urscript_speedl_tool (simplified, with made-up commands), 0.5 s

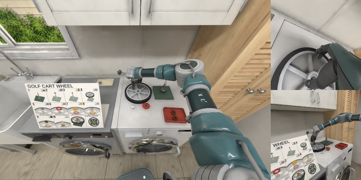R -1 528 586, 1 100 0, 33 0 94, 72, tips 15 3 124, 24 90 126, 6 90 125, -10 41 66, -22 39 59. Base. Camera 1452, 0 71 71, 100 0 0

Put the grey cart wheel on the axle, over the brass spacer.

speedl(in_tool([-0.059, -0.029, 0.001, 0.00, 0.00, -0.02]), a=5)
rq_move(63)
set_thumb([0.000, 0.000, 0.000])
set_index([0.000, 0.000, 0.000])
set_middle([0.000, 0.000, 0.000])
set_ring([0.000, 0.000, 0.000])
set_little([0.000, 0.000, 0.000])
set_base([0.000, 0.000, 0.000])
